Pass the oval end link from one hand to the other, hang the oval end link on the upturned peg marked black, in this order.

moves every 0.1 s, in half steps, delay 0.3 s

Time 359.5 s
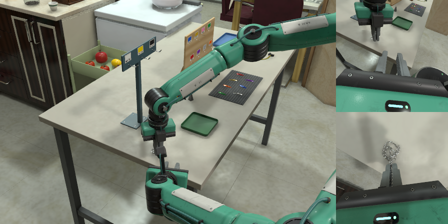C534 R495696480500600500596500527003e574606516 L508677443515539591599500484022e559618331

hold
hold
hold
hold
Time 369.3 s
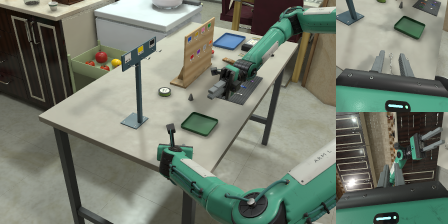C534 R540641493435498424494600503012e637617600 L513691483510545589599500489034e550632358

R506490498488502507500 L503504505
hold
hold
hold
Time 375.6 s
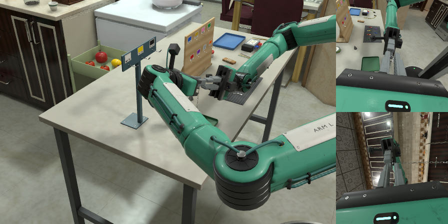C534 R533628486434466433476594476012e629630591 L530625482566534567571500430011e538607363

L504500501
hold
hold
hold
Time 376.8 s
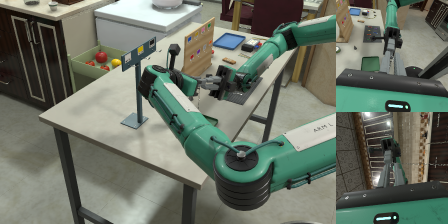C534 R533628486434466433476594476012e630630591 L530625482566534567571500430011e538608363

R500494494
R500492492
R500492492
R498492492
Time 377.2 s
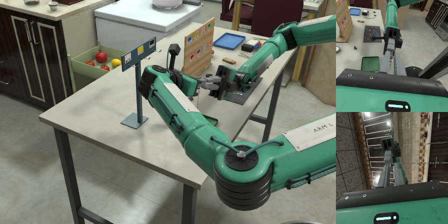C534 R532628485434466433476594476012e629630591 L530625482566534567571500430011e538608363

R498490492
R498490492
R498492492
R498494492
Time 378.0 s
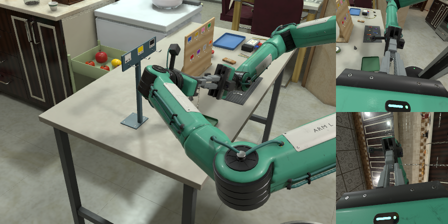C534 R531625482435466433476594476012e627631589 L530625482566534567571500430011e538608363

R504498499
hold
hold
hold
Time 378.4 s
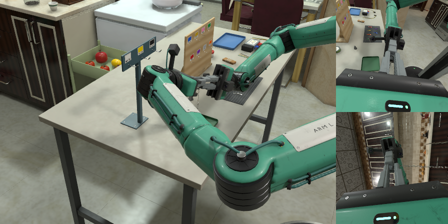C534 R529625481434466433476594476012e626632588 L529625482566534567571500430011e538608363

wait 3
R502498501498500501488
hold
R502498499500500500500
hold
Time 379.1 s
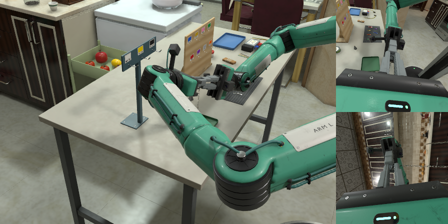C534 R530625481434466433476594476012e626632588 L530625482566534567571500430011e538608363

hold
hold
hold
hold
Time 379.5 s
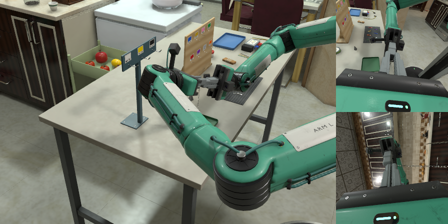C534 R530625481434466433477594476002e626632588 L530625482566533567571501430011e538608363

R504492499
hold
R504492499
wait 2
L502498499500500500500
hold
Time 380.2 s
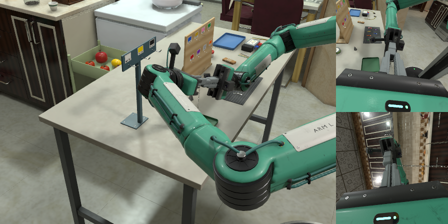C534 R530625481434467433477594476002e627632588 L530624482566533567571501430011e538608363

hold
hold
L502498499500500500500
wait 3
L502500499500500500519
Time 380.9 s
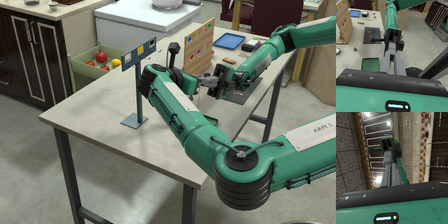C534 R530624481434466433476594476002e627632588 L530624482566533567571501430011e538608363

hold
hold
hold
hold
R505496503499500496500 L501500498
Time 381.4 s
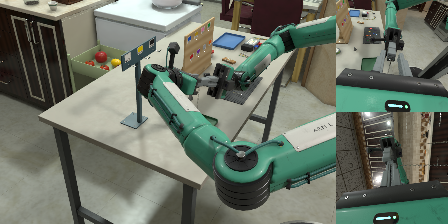C534 R530624481434466433476594475002e626632588 L530624482566533567571501430030e538608363

R508494508499500490500 L495502491498500501500
R514492515497502482500 L488500485497498503500
R519490524495502472500 L482492478
R517490533492502463500e534484526 L478486473500500500500
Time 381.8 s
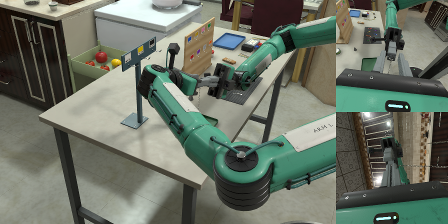C534 R530624482434467433478594475002e627632588 L530624482566533567571501430030e538608363

R512490536491502457500e511432541 L476484471
R500490537491502451500e492392546 L474486474
R487494543489502445500e484372541 L474490474
R479498547488500441500 L479492475
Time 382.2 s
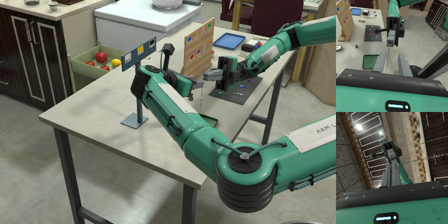C534 R533623488427481435500596471002e634631593 L525623477566534567572500430030e538607361

R477498547487500437500 L481496476
R477498547489502437500 L484498479
R478498549489502437500 L484498479
R478498549489502437500 L484498479
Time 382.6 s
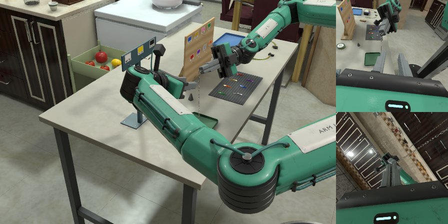C534 R530623497424508436539585464002e632604601 L519621471566534567572501430030e539605359

R479496547492502438500 L484500479
R481496546492504438500 L484500479
R482496548490504439500 L484498479
R484494548490502439500 L484498479
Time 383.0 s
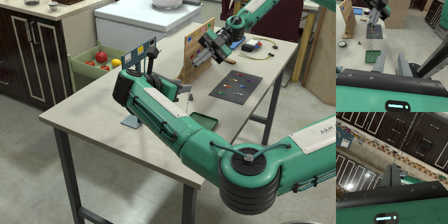C534 R525623507432534435569558458002e628573601 L516621468566534567571500430030e539605358

R484494548491502436500e455448448 L483498482
R485494545492502440500e455486462 L485498481
R490496540492502446500e459514478 L487498483
R494496533492502456500e463526485 L491498488
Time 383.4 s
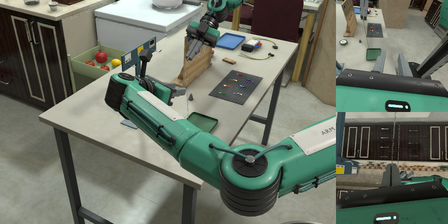C534 R520622519455558432587511452002e622549591 L511621463566534567572500430030e539605357

R496498524494500471500e470526489 L494498493
R499498513498500484500e480520493 L498498494
R501498504500500494500
hold
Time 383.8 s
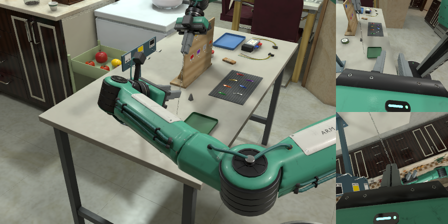C534 R517621528478566429584476452002e615548585 L508621459566534567572500430030e539604357

R504498499500500500500
hold
hold
hold
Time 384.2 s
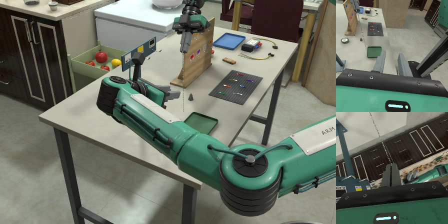C534 R517621528482567428583471452002e613550585 L507621459566534567572501430030e539604357

hold
hold
hold
hold
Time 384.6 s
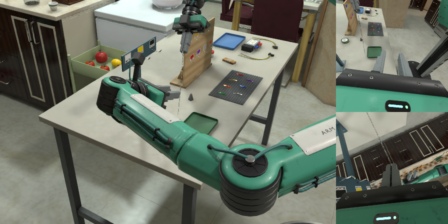C534 R517621529482567428583471452002e613550585 L507621459566534567572500430030e539604357

hold
hold
hold
hold
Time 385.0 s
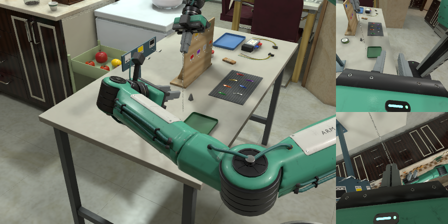C534 R517621529482567428583471452002e613550585 L507621459566534567572500430030e539604357

hold
hold
hold
hold
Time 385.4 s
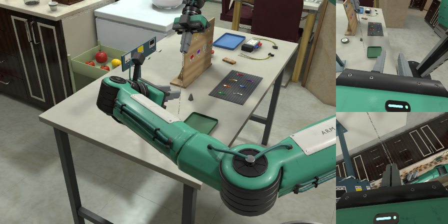C534 R517621529482567428583471452002e613550585 L507621459566534567572500430030e539604357

hold
hold
hold
hold
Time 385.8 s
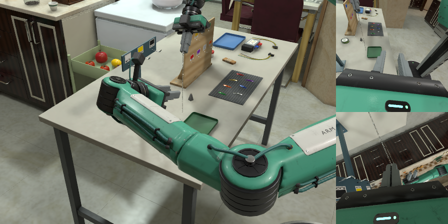C534 R517621529482567428583471452002e613550585 L507621459566534567572500430030e539604357

hold
hold
hold
hold
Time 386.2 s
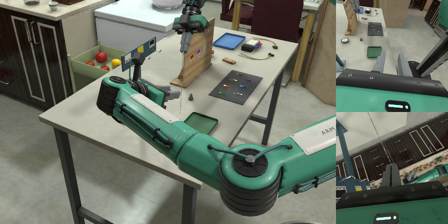C534 R517621529482567428583471452002e613550585 L507621459566534567572500430030e539604357

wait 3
R495498505
R485500512e483524498
R470502520e477544500
R460504529499502498500e470556498
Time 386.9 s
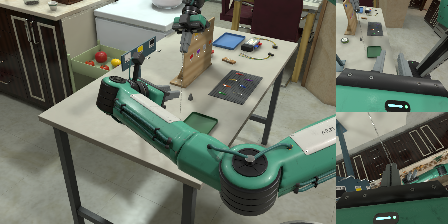C534 R517621529482567428583471452002e613550585 L507621459566534567572500430030e539604357

R455504533
R456502530
R468502521
R483500513
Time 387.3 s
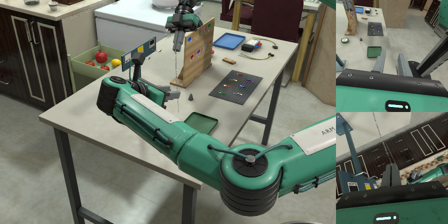C534 R511622533482567428583471452002e609558585 L507621459566534567572500430030e539604357

R493498506
R501498502
hold
hold
